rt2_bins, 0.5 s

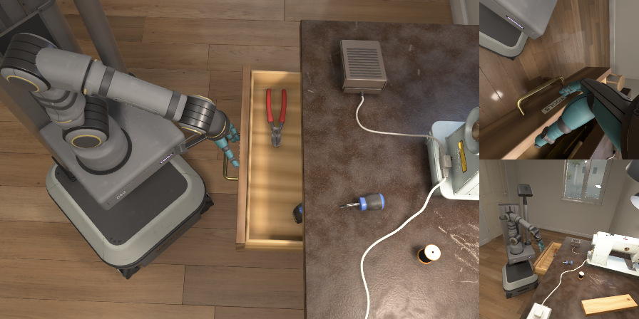R 345 214 93, 62 6 -78, -66 58 -48, 81, tips 12 -11 103, 18 89 104, 7 91 105. Camera 669 -76 1087, -28 26 -92, 68 73 0

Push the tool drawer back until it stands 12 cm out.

0 146 146 128 128 123 129 0 128 128 128 128 128 128 126 127 128
